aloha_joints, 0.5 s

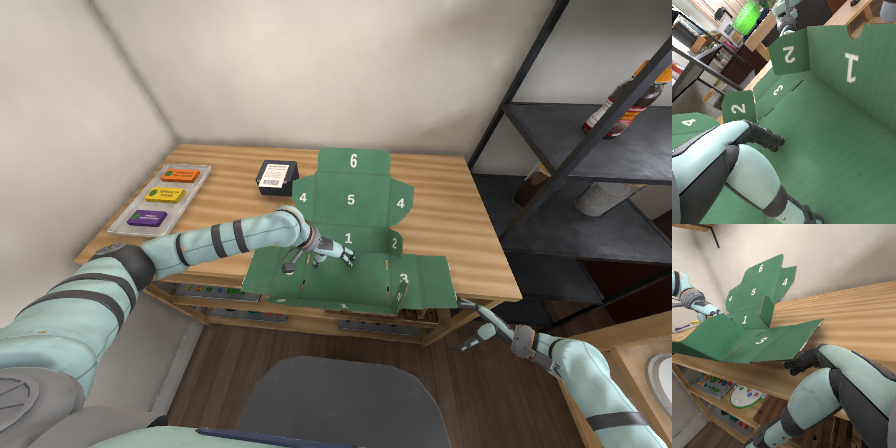R joints -19 41 -1 107 124 -60 0, 293 -252 796, -15 85 -50, 98 18 0, 81, tips 13 -11 103, 18 89 104, 4 90 105. L joints 49 44 -60 104 86 -58 -5, 416 50 813, 1 -3 -100, -18 98 -3, 81, tips 13 9 103, 18 -88 105, 4 -90 105. Torso joints 254. Base. Head 6 46. Camera 128 7 1373, 61 7 -79, 10 -99 -1
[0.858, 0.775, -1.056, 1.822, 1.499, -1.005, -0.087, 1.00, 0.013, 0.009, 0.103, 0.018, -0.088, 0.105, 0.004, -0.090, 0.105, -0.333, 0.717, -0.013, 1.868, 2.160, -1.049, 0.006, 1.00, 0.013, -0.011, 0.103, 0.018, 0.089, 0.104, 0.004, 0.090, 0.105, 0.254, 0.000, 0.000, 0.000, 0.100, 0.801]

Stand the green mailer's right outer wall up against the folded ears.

[0.851, 0.766, -1.063, 1.803, 1.501, -1.002, -0.108, 0.88, 0.013, 0.006, 0.103, 0.018, -0.090, 0.104, 0.006, -0.084, 0.107, -0.180, 0.758, -0.085, 1.909, 2.181, -1.011, 0.184, 1.00, 0.013, -0.011, 0.103, 0.018, 0.089, 0.104, 0.004, 0.090, 0.105, 0.253, 0.000, 0.000, 0.000, 0.102, 0.800]
